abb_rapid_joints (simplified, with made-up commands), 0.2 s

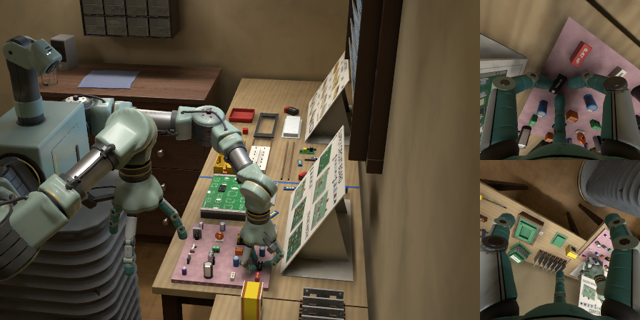R joints 119 60 -84 112 -123 146 89, 386 -320 318, 0 0 -100, 0 100 0, 142, tips 0 -82 147, 71 41 147, -71 41 147. L joints 88 11 -105 70 -113 88 -88, 575 46 5, 0 0 -100, -51 -86 0, 29, tips 0 23 133, 19 -11 133, -19 -12 133. Torso joints 296. Base. Camera 708 -1236 984, -12 88 -46, 99 14 0
T_ROB_R: MoveAbsJ [118.6,60.0,-84.5,111.8,-122.6,145.9,89.0], v10, fine, tool0;
T_ROB_R: g_MoveTo 142.1;
T_ROB_R: Set_thumb [0.0,-81.8,146.7];
T_ROB_R: Set_index [70.7,40.8,146.7];
T_ROB_R: Set_middle [-70.7,40.8,146.7];
T_ROB_L: MoveAbsJ [87.6,11.4,-105.0,69.8,-113.0,88.4,-88.2], v10, fine, tool0;
T_ROB_L: g_MoveTo 29.1;
T_ROB_L: Set_thumb [0.0,22.7,132.7];
T_ROB_L: Set_index [19.4,-11.5,132.7];
T_ROB_L: Set_middle [-19.3,-11.5,132.7];
Set_torso [296.1];
Set_base [0.0,0.0,0.0];

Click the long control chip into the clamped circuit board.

T_ROB_L: g_MoveTo 18.7;
T_ROB_L: Set_thumb [0.0,17.3,132.7];
T_ROB_L: Set_index [15.4,-9.0,132.7];
T_ROB_L: Set_middle [-15.4,-9.1,132.7];
Set_base [0.1,-0.1,0.0];
